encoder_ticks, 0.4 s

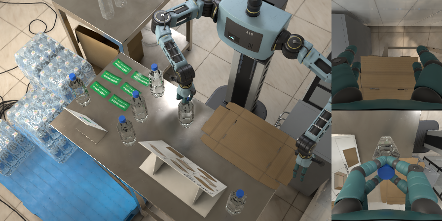R joints 101 26 -97 89 100 -89 -117, 496 -74 267, -1 0 -100, -100 2 1, 0, tips 20 -5 129, 19 5 130, -19 9 129, -19 -12 129. L joints 73 84 -97 90 -108 68 10, 403 563 84, -1 26 -97, 100 -3 -1, 110, tips 19 63 131, 19 -63 131, -19 -63 131, -19 63 131. Torso joints 817. Base. Camera 1236 439 1840, -35 -31 -88, -59 81 -5
3202,2342,946,3055,3191,1041,715,0,20,-5,129,19,5,130,-19,9,129,-19,-12,129,2876,3007,944,3069,821,2825,2167,110,19,63,131,19,-63,131,-19,-63,131,-19,63,131,817,0,0,2048

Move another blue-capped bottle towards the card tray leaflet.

3214,2358,964,2959,3198,998,608,0,19,21,110,19,-33,96,-19,-28,100,-19,25,101,2876,3007,943,3070,820,2825,2168,110,19,63,131,19,-63,131,-19,-63,131,-19,63,131,817,0,0,2048
